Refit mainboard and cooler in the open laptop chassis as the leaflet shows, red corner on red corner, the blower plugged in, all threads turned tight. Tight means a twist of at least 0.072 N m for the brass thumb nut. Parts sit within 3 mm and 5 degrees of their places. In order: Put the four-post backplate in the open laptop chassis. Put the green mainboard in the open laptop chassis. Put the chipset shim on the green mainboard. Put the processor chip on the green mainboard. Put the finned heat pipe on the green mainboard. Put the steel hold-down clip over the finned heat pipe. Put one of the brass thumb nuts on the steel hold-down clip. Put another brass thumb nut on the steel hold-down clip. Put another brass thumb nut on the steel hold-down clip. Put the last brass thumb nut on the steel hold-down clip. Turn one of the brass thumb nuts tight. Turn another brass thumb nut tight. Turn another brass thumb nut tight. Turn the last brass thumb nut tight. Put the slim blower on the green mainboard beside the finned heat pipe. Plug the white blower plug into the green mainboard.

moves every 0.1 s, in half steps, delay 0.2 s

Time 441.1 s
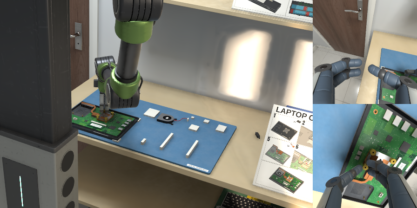C529 R460741675500600494510494401008t500487646i512512647m488512647e485672578 L398687693516568571597502476012t500515629i512486630m488486631e396678580

R501500497502520499500i500494500m500494500
R503500496500552500500t500505498i500497498m500497498
R504500498500588500500t500509497i500495497m500496497
R504500498500618500500
R504498498500634500500m500495497
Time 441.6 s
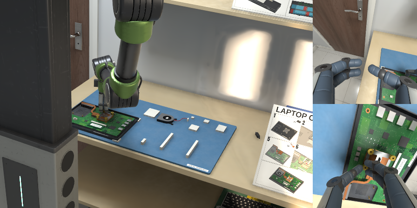C529 R461742675499600494491494401003t500488646i512507647m488507647e484672578 L398687693516568571597502476012t500515629i512486630m488486631e396678580

R503496496502642499500
R502496495502646499500m500494498
R502498495501646497500
R502498495499646498500
R502496495499644498500
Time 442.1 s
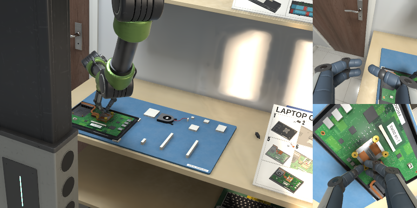C529 R461742675494600498412494452001t500489646i512507646m488508646e479667587 L398687693516568571597502476012t500515629i512486630m488486631e396678580

R501496493497644499500
R499496494497644499500
R499496494498646501500
R497496495498646501500
R497496495498646501500
